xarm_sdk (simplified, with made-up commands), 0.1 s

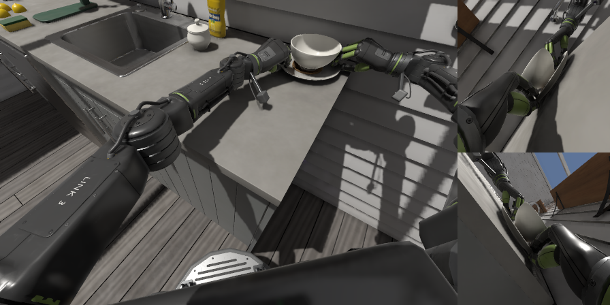R 618 -477 18, 69 38 -61, 27 66 71, 0, tips 13 40 124, 20 55 125, 5 54 125, -12 50 122, -27 52 109. L 650 -300 19, 55 -57 -62, -7 70 -71, 0, tips 12 -38 124, 24 -53 125, 5 -52 125, -10 -43 56, -22 -42 51. Camera 96 -18 342, 58 -11 -81, -18 -98 0
right.set_servo_cartesian([618.1, -476.7, 18.4, 131.0, 20.6, 135.9])
right.set_gripper_position(0)
right.move_thumb(12.7, 39.7, 123.6)
right.move_index(20.3, 54.5, 125.0)
right.move_middle(5.0, 53.6, 125.1)
right.move_ring(-12.5, 49.9, 121.9)
right.move_little(-27.3, 52.0, 109.0)
left.set_servo_cartesian([650.5, -300.4, 19.4, -131.0, 20.1, -152.9])
left.set_gripper_position(0)
left.move_thumb(12.3, -38.1, 124.3)
left.move_index(23.6, -52.8, 125.1)
left.move_middle(5.0, -51.5, 124.6)
left.move_ring(-10.0, -42.6, 55.8)
left.move_little(-22.0, -42.0, 50.7)

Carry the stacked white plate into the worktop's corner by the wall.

right.set_servo_cartesian([616.7, -477.9, 19.9, 131.2, 20.8, 135.8])
right.set_gripper_position(41)
right.move_thumb(12.7, 36.7, 123.6)
right.move_index(20.3, 58.5, 125.0)
right.move_middle(6.0, 58.6, 125.1)
right.move_ring(-12.5, 54.9, 121.9)
right.move_little(-27.3, 57.0, 109.0)
left.set_servo_cartesian([650.6, -300.3, 19.8, -131.3, 20.4, -152.8])
left.set_gripper_position(44)
left.move_thumb(12.2, -34.1, 124.3)
left.move_index(23.6, -56.8, 125.1)
left.move_middle(6.0, -56.5, 124.6)
left.move_ring(-10.5, -42.1, 56.4)
left.move_little(-21.6, -42.0, 50.6)
